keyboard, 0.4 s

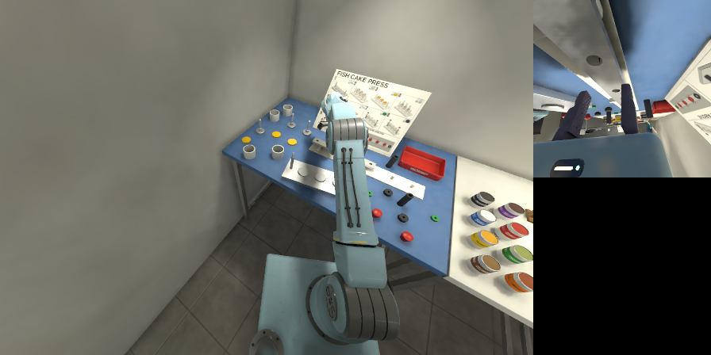R 352 585 664, 34 90 -26, 59 1 80, 47. Camera 637, 0 79 61, 100 0 0

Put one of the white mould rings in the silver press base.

> f17 w4
